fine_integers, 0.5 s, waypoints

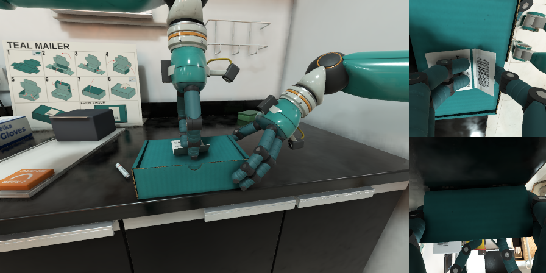R 485 -76 27, -9 73 -67, -99 -12 1, 111, tips 0 -66 147, 12 61 149, -12 63 148. L 464 2 72, -14 -2 -99, -98 -11 14, 26, tips 0 26 147, 12 -18 144, -12 -17 145. Base. Head -3 20. Camera 201 -5 181, 94 -5 -34, -6 -100 0
48530,-7588,2729,-18417,16443,8238,11135,0,-6646,14702,1151,6058,14885,-1151,6340,14836,46364,152,7215,22603,-20212,-1448,2620,0,2571,14705,1151,-1767,14445,-1152,-1750,14460,0,0,0,-581,3511

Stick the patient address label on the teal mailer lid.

48586,-7633,2763,-18473,16425,8117,9686,0,-4593,15108,1151,3366,15055,-1151,4996,15142,45109,53,7082,22769,-20464,-1120,5670,0,3334,14533,1151,-4226,14711,-1152,-4200,14717,5,1,0,-578,3511
